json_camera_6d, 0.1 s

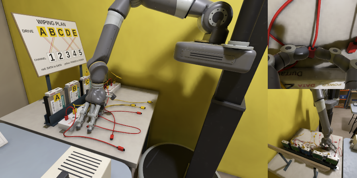R -203 156 737, -9 94 33, -28 29 -91, 10, tips 0 -19 157, 30 119 162, 0 14 159, -30 119 161. Base. Camera 454, 8 -92 -39
{"arm": {"position": [-0.203, 0.156, 0.737], "rotation": [0.955, 0.178, -0.238, -0.282, 0.294, -0.913], "gripper": 0.010, "thumb": [0.000, -0.019, 0.157], "index": [0.030, 0.119, 0.162], "middle": [0.000, 0.014, 0.159], "ring": [-0.030, 0.119, 0.161]}, "base": [0.000, 0.000, 0.000]}

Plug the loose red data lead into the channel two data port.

{"arm": {"position": [-0.201, 0.148, 0.734], "rotation": [0.955, 0.178, -0.238, -0.283, 0.294, -0.913], "gripper": 0.000, "thumb": [0.000, -0.008, 0.152], "index": [0.030, 0.111, 0.168], "middle": [0.000, -0.003, 0.150], "ring": [-0.030, 0.111, 0.167]}, "base": [0.000, 0.000, 0.000]}
